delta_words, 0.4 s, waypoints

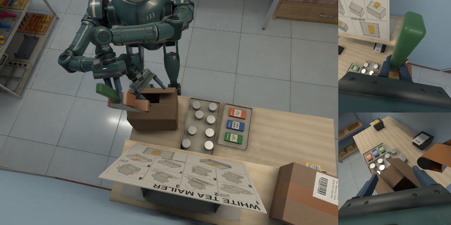R -123 933 449, 61 65 -45, -60 0 -80, 96. L -244 724 352, 11 69 -72, -96 25 9, 22. Base. Camera 1228, -6 93 36, 100 7 0

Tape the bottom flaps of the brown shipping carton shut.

R left 1 L left 97 down 21 away 79 tipnear 8 ccw 3 tipleft 18 close 22 B500500500
